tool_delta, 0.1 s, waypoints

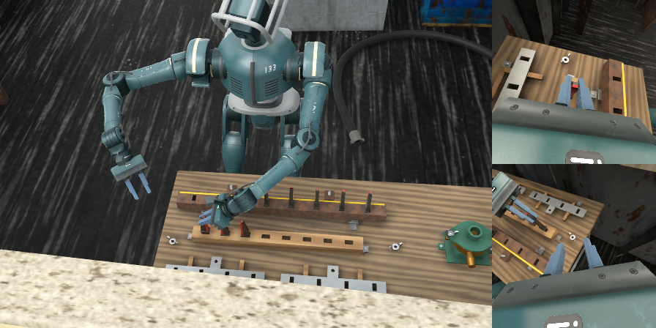R -452 1380 992, 38 70 -60, -85 1 -53, 36. L -251 1464 929, -75 66 9, 12 0 99, 12. Base. Camera 1589, -5 78 62, 100 7 0

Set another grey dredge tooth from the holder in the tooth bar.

R500500499 L536501470500500500488 B500499500
